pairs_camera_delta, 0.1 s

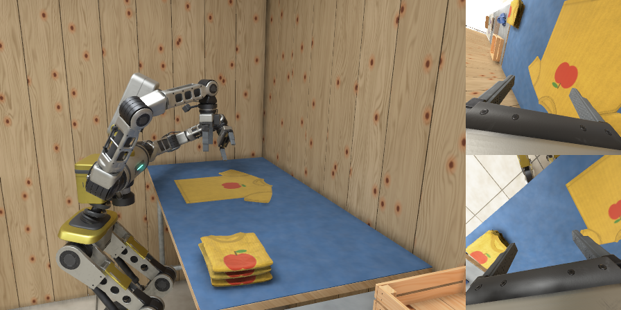R -93 -40 1417, -1 97 25, 7 -25 97, 110. L -20 -20 1881, 21 76 -61, -34 64 69, 110. Base. Camera 611, 1 -97 -25

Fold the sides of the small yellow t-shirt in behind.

R: position x=+0 y=+0 z=+0 | L: position x=+29 y=+20 z=-40 rotation rx=+1.1 ry=+4.1 rz=+2.2 | base forward=+0 left=+0 turn_left=+0.0
